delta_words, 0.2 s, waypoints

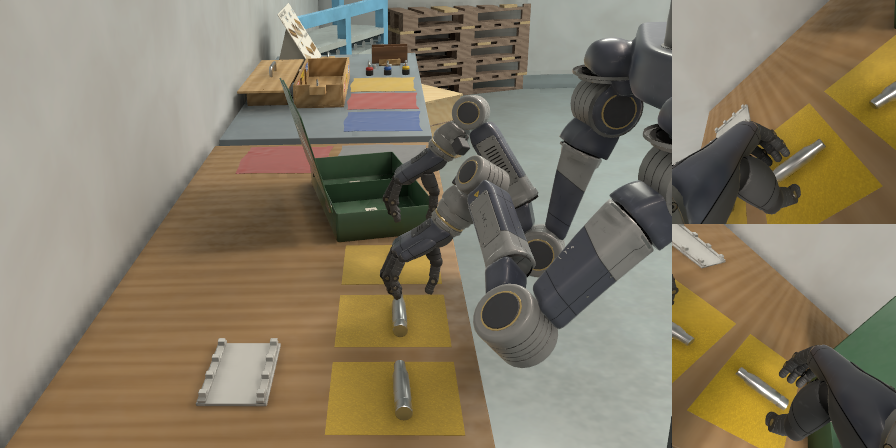R 136 590 1461, 1 100 0, -100 1 6, 50, tips 15 14 124, 21 79 126, 4 79 125, -12 80 122, -28 81 109. L 116 637 1232, 0 100 0, 100 0 -9, 40, tips 15 -19 125, 21 -74 126, 4 -74 125, -13 -75 122, -27 -77 109. Base. Camera 1542, -1 38 92, 100 4 0

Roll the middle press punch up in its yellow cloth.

R right 0 open 1t500500500i500500500m500500500r500500500l501500500 L right 20 down 3 ccw 1t500500500m500500500r500500500l500500500 B500500500
